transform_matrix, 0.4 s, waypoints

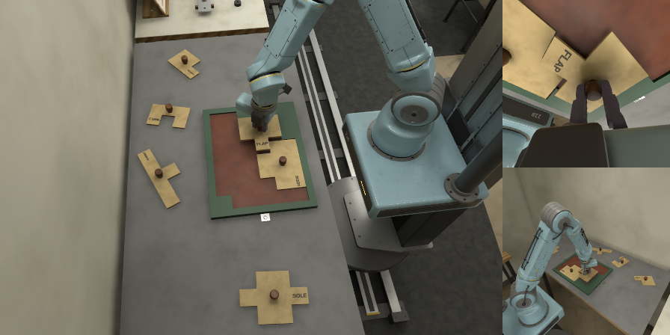R 447 -54 49, 0 0 -100, 80 -60 0, 19. Base. Camera 562 608 921, -6 -52 -85, -99 12 0
matrix: 0.597 0.802 0.004 0.447 0.802 -0.597 0.000 -0.054 0.002 0.003 -1.000 0.049; gripper: 0.019
base: 0.000 0.000 0.000

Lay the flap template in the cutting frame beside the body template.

matrix: 0.610 0.792 0.005 0.447 0.792 -0.610 -0.003 -0.053 0.000 0.006 -1.000 0.047; gripper: 0.010
